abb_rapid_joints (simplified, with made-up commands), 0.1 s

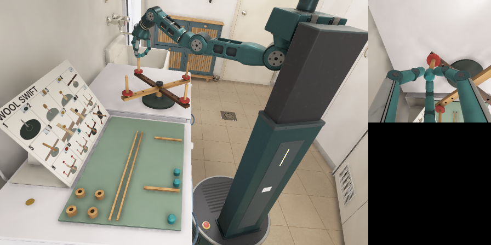R joints -48 79 36 -8 -68 -164, 550 513 203, 7 13 -99, -82 -55 -13, 24, tips 0 -20 151, 17 10 151, -18 10 152. Torso joints 589. Base. Camera -648 641 621, 76 -29 -58, -27 -96 12
MoveAbsJ [-48.3,79.1,35.8,-8.2,-67.8,-164.4], v10, fine, tool0;
g_MoveTo 23.6;
Set_thumb [0.0,-20.4,151.3];
Set_index [16.6,9.6,151.1];
Set_middle [-17.9,10.3,151.5];
Set_torso [589.0];
Set_base [0.0,0.0,0.0];

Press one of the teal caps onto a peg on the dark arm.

MoveAbsJ [-48.3,79.2,35.5,-8.2,-67.6,-164.4], v20, fine, tool0;
g_MoveTo 24.9;
Set_thumb [0.0,-19.9,150.9];
Set_index [17.2,9.8,151.1];
Set_middle [-18.7,10.2,151.4];
